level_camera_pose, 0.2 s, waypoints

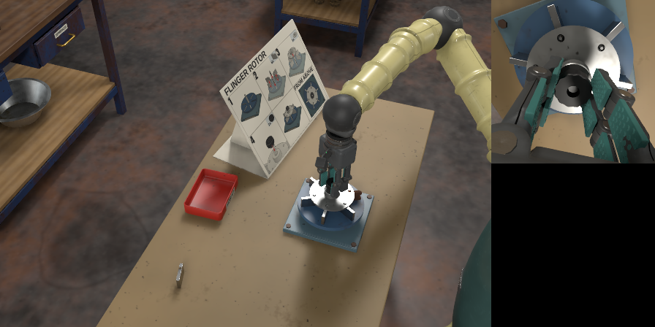R 203 1081 1023, 0 100 0, -57 0 82, 34. Base. Camera 2030, -1 70 71, 100 2 0
R551770506500600500443500582034 B500500500

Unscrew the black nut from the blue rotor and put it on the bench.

R551769506500600500444500583000
